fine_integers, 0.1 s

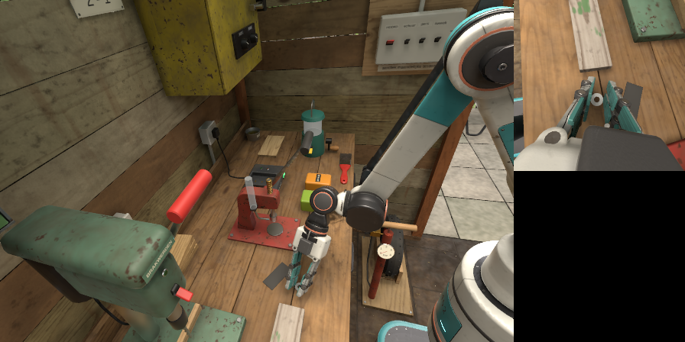R 546 83 34, 22 55 -81, 93 -37 0, 25. Camera 456 465 728, 31 -74 -59, -95 -30 -13
54557,8344,3389,-22348,-15106,-7230,2457

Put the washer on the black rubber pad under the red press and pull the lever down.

55779,7398,4766,-22511,-14929,-7269,25
